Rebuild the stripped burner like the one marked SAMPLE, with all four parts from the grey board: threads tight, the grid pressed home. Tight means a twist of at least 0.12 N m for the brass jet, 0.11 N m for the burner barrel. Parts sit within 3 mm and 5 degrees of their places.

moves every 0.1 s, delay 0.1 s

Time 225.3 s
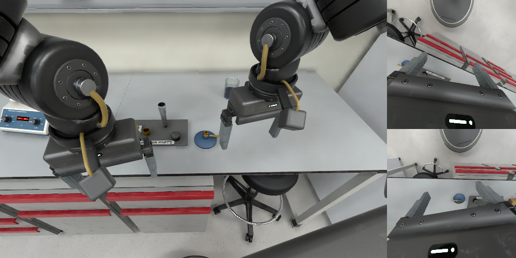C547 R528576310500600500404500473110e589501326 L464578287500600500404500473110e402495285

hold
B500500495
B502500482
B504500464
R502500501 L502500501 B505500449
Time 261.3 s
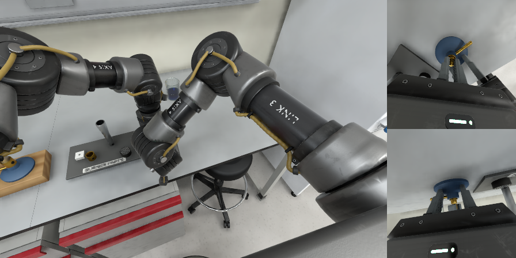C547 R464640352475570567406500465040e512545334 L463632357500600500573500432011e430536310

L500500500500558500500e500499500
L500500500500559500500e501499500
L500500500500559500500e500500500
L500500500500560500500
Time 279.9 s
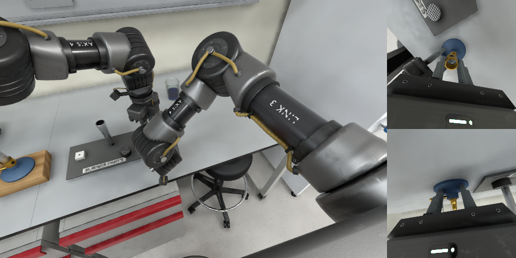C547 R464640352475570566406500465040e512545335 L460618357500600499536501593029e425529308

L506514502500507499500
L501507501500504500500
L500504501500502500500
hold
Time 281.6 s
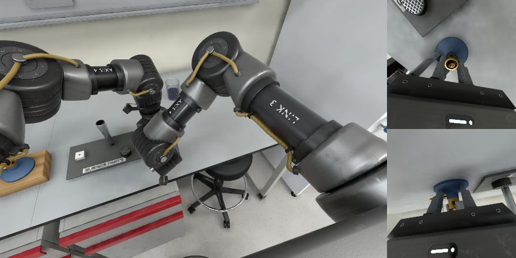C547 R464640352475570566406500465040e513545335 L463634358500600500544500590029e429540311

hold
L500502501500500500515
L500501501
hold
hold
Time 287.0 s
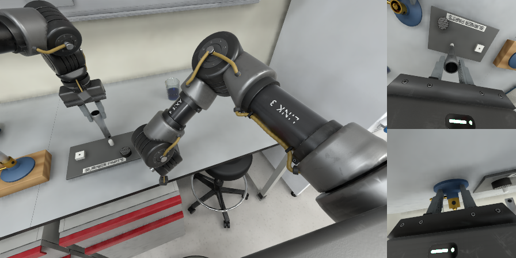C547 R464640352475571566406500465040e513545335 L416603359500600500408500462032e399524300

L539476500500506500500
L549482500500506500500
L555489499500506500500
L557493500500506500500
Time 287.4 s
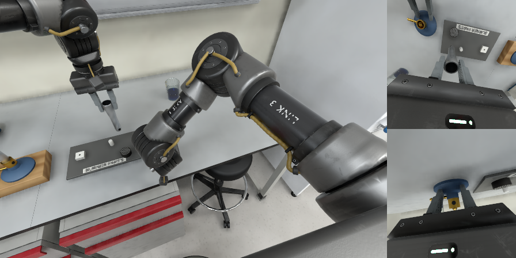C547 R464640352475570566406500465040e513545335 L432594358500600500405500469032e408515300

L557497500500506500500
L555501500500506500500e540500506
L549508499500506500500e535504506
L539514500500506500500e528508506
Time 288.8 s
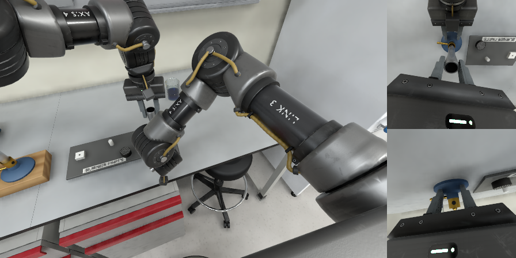C547 R464640352475570566406500465040e513545335 L463601358500600500401500486032e430520306

L501503499
L501506498
L501513498
L500517500
L500517501
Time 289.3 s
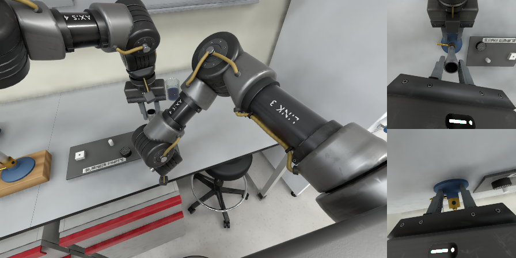C547 R464640352475570566406500465040e513545335 L463604357500600500401500486032e429521306

L500513501
L500508500
L500505500
hold
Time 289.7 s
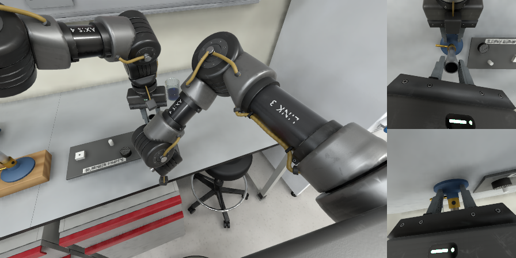C547 R464640352475571566406500465040e513545335 L463609357500600500401500486032e429525307

hold
L501502499499517500500
L501502499500535500500e505491498
L501502499500550501500
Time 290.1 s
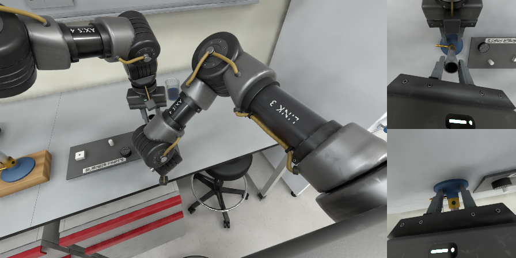C547 R464640352475570566406500465040e513545335 L463609357500600500400500493032e429525307

L501502500500556501500
L501503500499559501500
L501503500500561501500
L502502499500561501500e504494498
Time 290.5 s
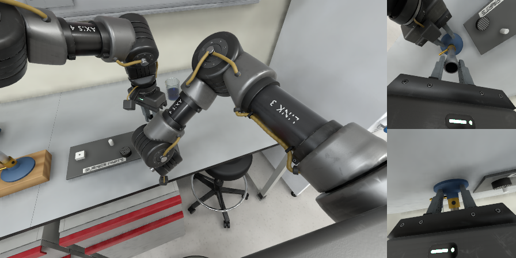C547 R464640352475570566406500465040e513545335 L463609358500600500420500560032e431520306

L502502499500561501500
L501503499500561501500e501500500
R500502500 L501503499500561500500e501503502
L501503499499561500500e499505502
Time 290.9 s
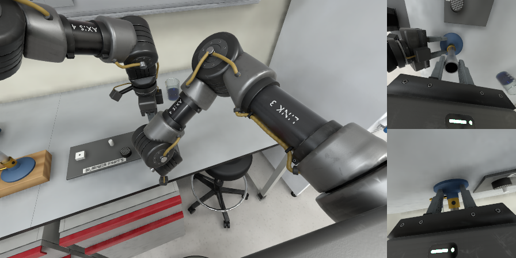C547 R464640352475570566406500465040e513545335 L463609357500600501489499599032e432517305

L501503499499561500500e500503501
L502503499500561500500e500500500
L502503498500561500500e501499500
L502503499500561500500e500501501
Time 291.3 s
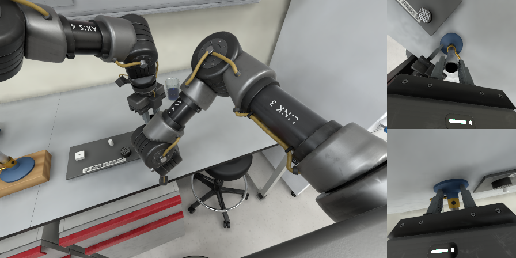C547 R464640352475570566406500465040e512545334 L463609358500600500565500576032e432518305

L501503499499561500500e499503501
L501503499499560500500e498504501
L501503498500561500500
L501503498500561500500e499500500
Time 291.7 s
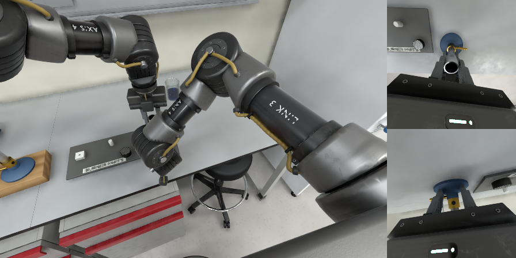C547 R464640352475570566406500465040e512545334 L463609358500600500600500505032e432518305

L501503498499561500500e499503501
L500503499499561500500e498505502
L500503499499560500500e499502501
L500503498499560500500e499500500
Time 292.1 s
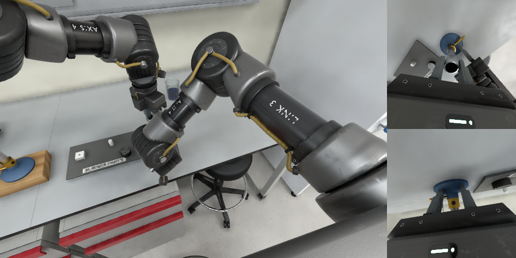C547 R464640352475570566406500465040e512545334 L463609358500600500571500430032e432518305

L500503498500561500500e500500500
L500503498500560500500e499500500
L500503499499560500500e499503501
L500503499499560500500
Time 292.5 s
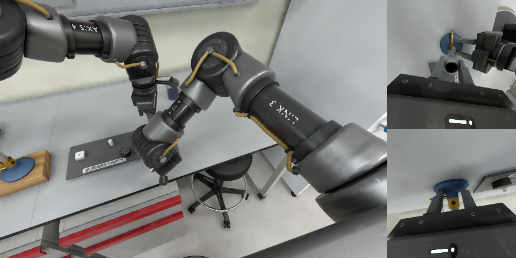C547 R464640352475570567406500465040e512545334 L463609357500600501498501400032e432517305

L500503499499558500500
L500502499500550500500
L500502499500537500500
L500502499500522500500
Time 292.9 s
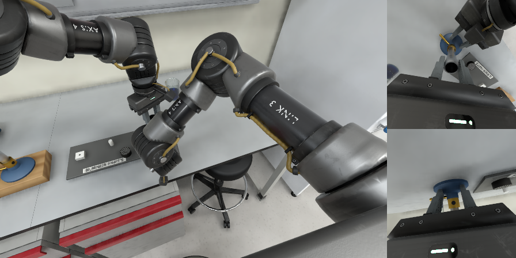C547 R464640352475570566406500465040e512545335 L463609358500600500430500429032e433516304

hold
hold
hold
L500503499500500500513
hold
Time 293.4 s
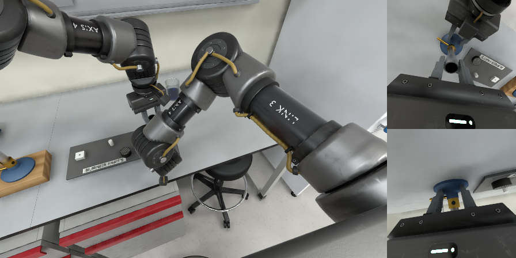C547 R464640352475570566406500465040e512545334 L463609357500600500418500443032e434514304

hold
hold
hold
hold
L500499501500491500500
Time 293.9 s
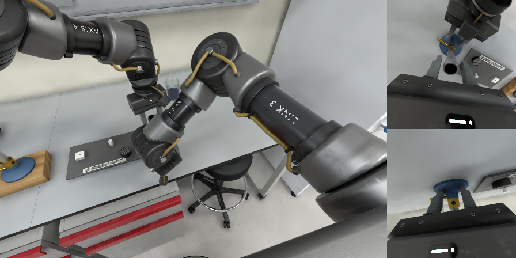C547 R464640352475570566406500465040e512545334 L463610357500600500418500443045e434515304

L500499501500475500500
L500500500500459500500
L500501500500449500500
L500501500500444500500
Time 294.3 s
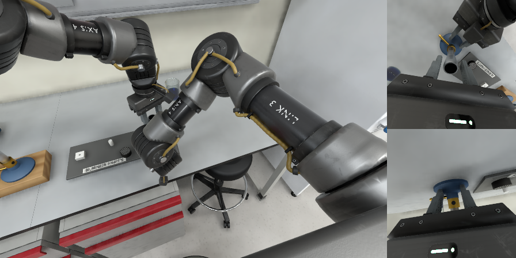C547 R464640352475570566406500465040e512545334 L463610357500600500438500422045e433516304

L500500501500443500500
L500500500500442500500
L500500500500442500500
L500500500500442500500
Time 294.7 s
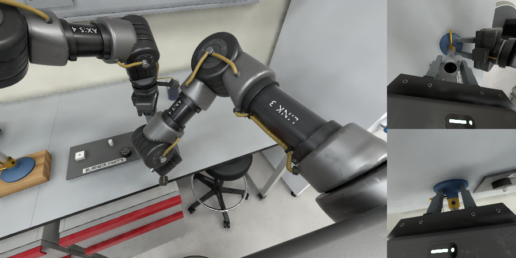C547 R464640352475570566406500465040e512545334 L463610357500600500511500401045e430521306

L500500500500442500500e496511503
L500500500500441500500e498505501
L500500500500442500500e499502500
L500500501500442500500e500499499
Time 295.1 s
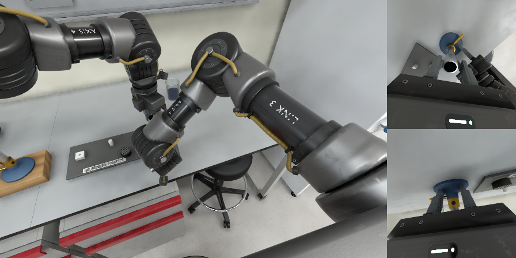C547 R464640352475570566406500465040e512545334 L463610357500600500579500439045e429525307

L500500501500441500500e501498499
L500500501500441500500e500498499
L500500500500442500500e499501500
L500500500500442500500e498500499
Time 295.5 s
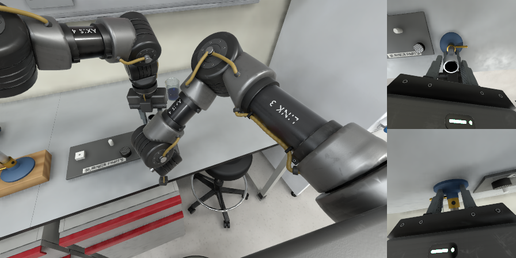C547 R464640352475570566406500465040e512545334 L463610357500600500599500513045e429525307

L500500500500442500500e500501500
L500500500500442500500e499499499
L500500500500441500500e499499499
L499500501500441500500e500498499
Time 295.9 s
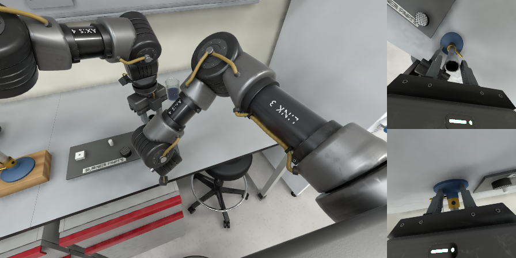C547 R464640352475570566406500465040e512545334 L463610357500600500560500580045e429525307

L500500501500441500500e502500500
L500500500500442500500e500501500
L500500500500442499500e499500500
L500500500500448499500
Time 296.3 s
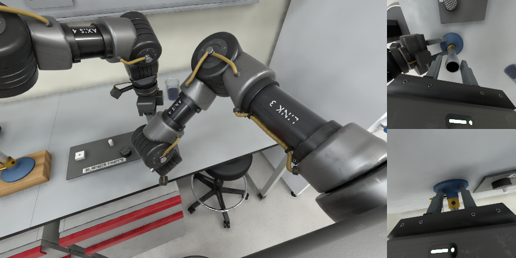C547 R464640352475570566406500465040e512545334 L463609357499600500484500599045e429525307

L500500500500458500500e501499500
L500500500500473500500
L500499501500487500500
hold
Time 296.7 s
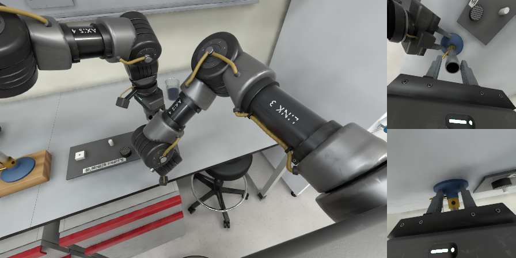C547 R464640352475570566406500465040e512545334 L463609357500600500432500573045e429525307

hold
L500501500500500500460
L500501500500500500460
L500500500500500500460
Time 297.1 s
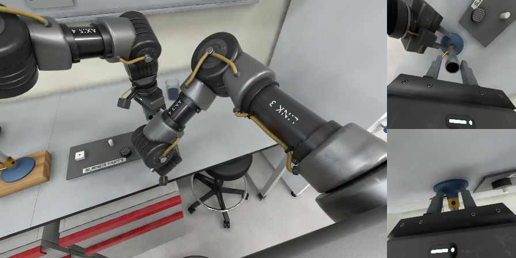C547 R464640352475570566406500465040e512545334 L463610357500600500429500571045e429525307

L500500501500500500460
L500500500500500500469
hold
L501500499500509500500e502494498
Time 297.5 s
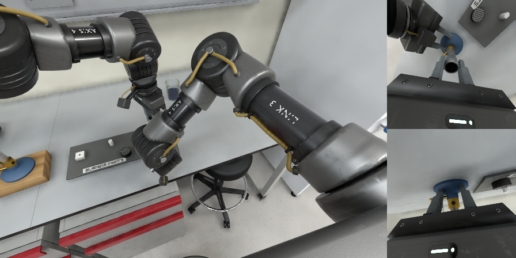C547 R464640352475570566406500465040e512545334 L463609357500600500429500571031e429525307

L501500500500525500500
L501500499500541500500
L501500499500552500500
L501500499500558500500
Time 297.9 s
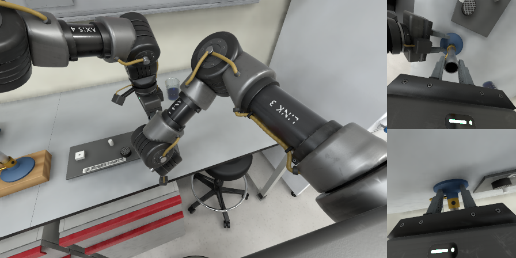C547 R464640352475570566406500465040e512545334 L463609357500600500460500592031e430522307

L501500499499560500500
L501500499499559501500
L501500499500559501500e503496499
L501500499500559500500e500499500
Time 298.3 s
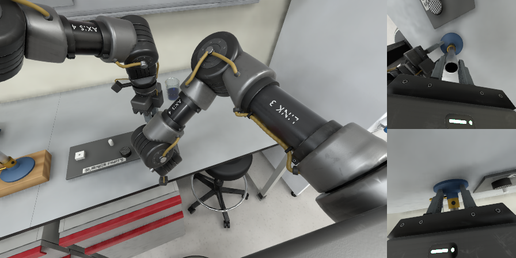C547 R464640352475571566406500465040e512545334 L463609357500600500538500593031e432518305

L500500499499558500500e499501500
L500500499499559500500e501500500
L501500499500559500500e500499500
L501500499499560500500e500500500
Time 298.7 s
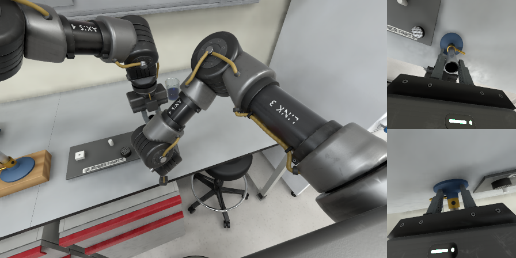C547 R464640352475571566406500465040e512545334 L463609357500600501593500538031e432518305

L501500499499559500500e500500500
L500500499499559500500e499501500
L500500499499559500500e499501500
L500500499499559500500e499501500
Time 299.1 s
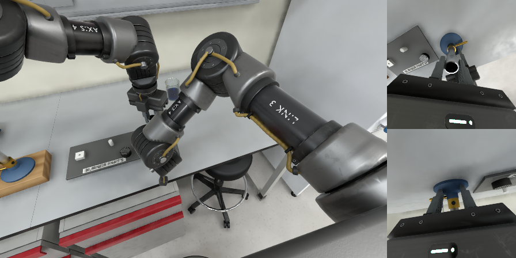C547 R464640352475571566406500465040e512545334 L463609357500600501591501460031e432518305

L500500499499559500500e499500500
L500500499499559500500e500500500
L500500499499559500500e500499499
L500500499499559500500e500499499
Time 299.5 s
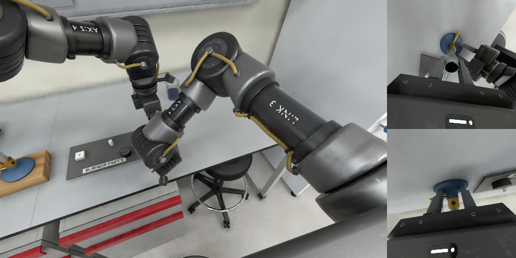C547 R464640352475571566406500465040e512545334 L463610357500600500535500406031e432518305

L500500499499559500500e500499499
L500500499499560500500
L500500499499560500500
L500500498500553500500
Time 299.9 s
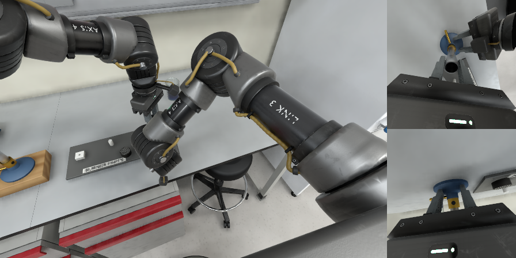C547 R464640352475571566406500465040e512545334 L463610357500600500457500410031e432517305

L500500498500542500500
L500500499499528500500
L500500499499514500500
L500500499499505500513
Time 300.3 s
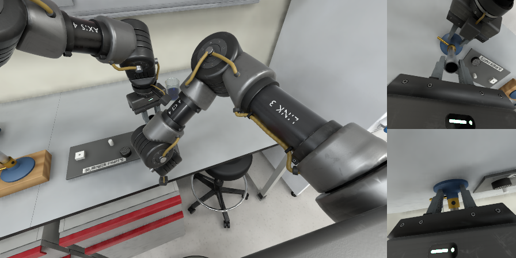C547 R464640352475570566406500465040e512545334 L463610357500600500419500442031e435514303

hold
hold
hold
hold
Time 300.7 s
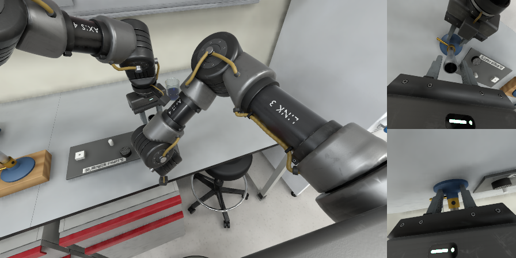C547 R464640352475570566406500465040e512545335 L463609357500600500418500443044e435513303

hold
L500500501500483500500
L501500501500466500500e493510504
L500500500500452500500
L500500500500445500500
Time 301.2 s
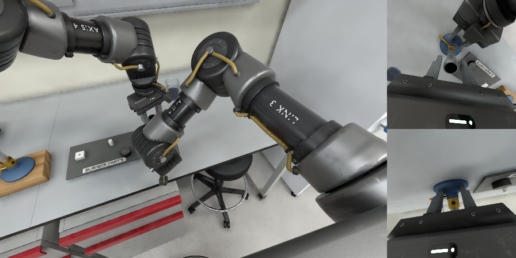C547 R464640352475570566406500465040e512545334 L463609357500600500437500422044e434515304

L500501500500443500500
L500501501500442500500
L500500500500442500500
L500500500500442500500
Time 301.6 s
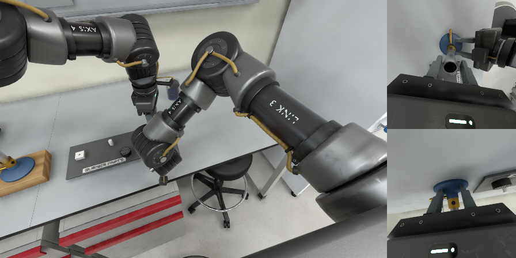C547 R464640352475570566406500465040e512545334 L463609357500600500510500401044e431520306

L500500500500441500500
L500501501500441500500e498508503
L500500501500442500500e500502501
L500500500500442500500e501499500
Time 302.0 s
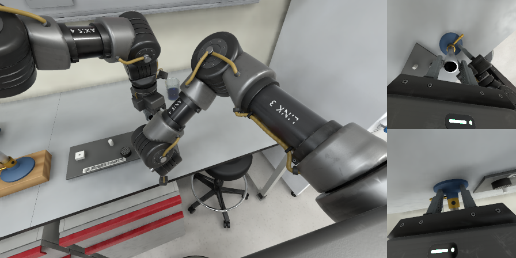C547 R464640352475571566406500465040e512545334 L463610357500600500579500438044e429525307

L500500500500442500500e500500500
L500500500500442500500e500500500
L500501500500442500500e500501500
L500501500500442500500e501500500
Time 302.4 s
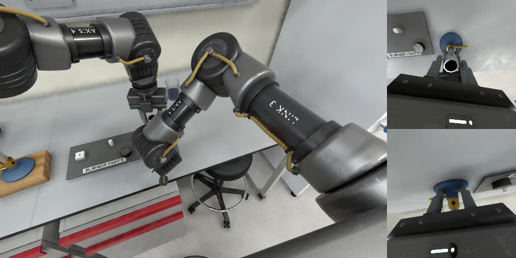C547 R464640352475570566406500465040e512545334 L463610357500600500599500513044e429525307

L500500500500441500500e502499500
L500500501500442500500e501498499
L500500500500442500500e500501500
L500500500500442500500e500501500
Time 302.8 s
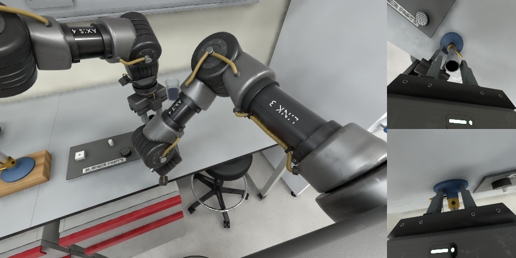C547 R464640352475570566406500465040e512545335 L463610357500600500560500580044e429525307

L500500500500442499500e500501501
L500500501500442499500e500499500
L500500501500442500500e500499499
L500500500500444500500e501500500
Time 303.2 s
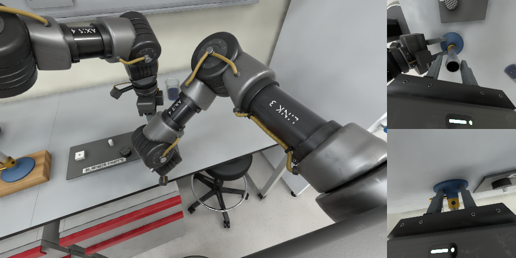C547 R464640352475570566406500465040e512545334 L463610357500600500484500599044e429525307

L500500500500452500500e500500500
L500500500500465500500
L499501500500480500500
hold
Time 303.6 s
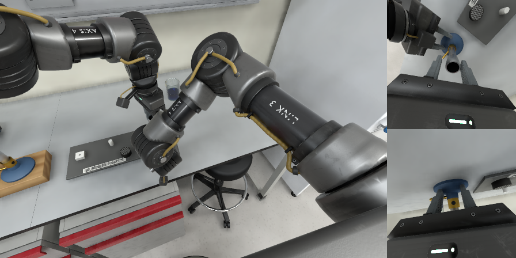C547 R464640352475570566406500465040e512545334 L463610357500600500432500573044e429525307

hold
L500500501500500500460
L500500501500500500460
L500500500500500500460
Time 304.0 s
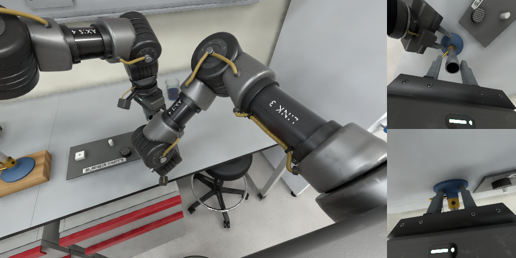C547 R464640352475570566406500465040e512545334 L463610357500600500429500571041e429526308

L501500500500500500466
L501500500500503500500
L501500500499517500500
L501500500499534500500
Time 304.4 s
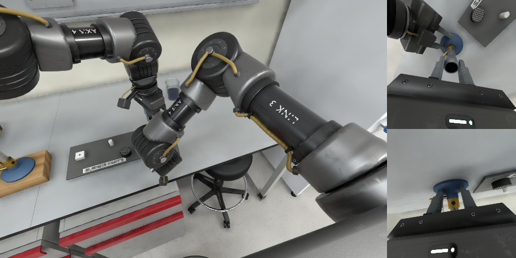C547 R464640352475571566406500465040e512545334 L463610357499600500431499573031e429526308

L501500499500548500500
L502500499500555500500e504486495
L502500499500558500500
L501500499499559500500
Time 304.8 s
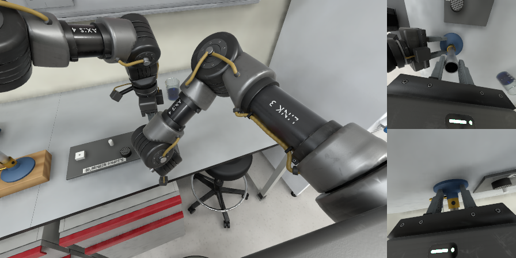C547 R464640352475571566406500465040e512545334 L463610357500600500489500599031e430522307

L501500499499559500500
L501500499499559500500e503495498
L501500499500560500500e501497499
L501500499500560500500e500499500
